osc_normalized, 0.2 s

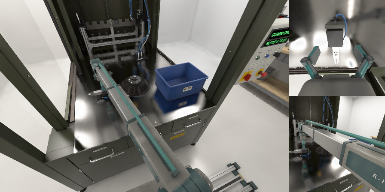R 961 207 109, 0 -1 -100, -100 -3 0, 96. Camera 33 143 801, 68 -24 -69, -33 -94 0

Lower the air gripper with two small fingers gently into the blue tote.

[0.002, 0.011, -0.013, 0.000, 0.000, 0.000, -0.99]
